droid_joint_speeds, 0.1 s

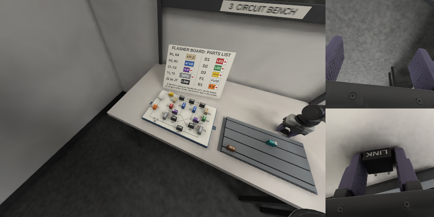R joints 64 110 -94 83 103 -63 -143, 190 -770 -5, 0 0 -100, -92 -39 0, 42. L joints 116 62 -100 85 101 -104 64, 526 452 264, 0 0 -100, 64 -77 0, 94. Torso joints 230. Base. Head -25 52. Camera 228 -32 553, 56 -26 -79, -42 -91 0

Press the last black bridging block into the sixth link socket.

[-0.01, 0.10, 0.23, 0.05, -0.03, -0.22, 0.00, 0.55, 0.00, 0.00, 0.00, 0.00, 0.00, 0.00, 0.00, 0.00, 0.000, 0.000, 0.000, 0.00, 0.00, 0.00]
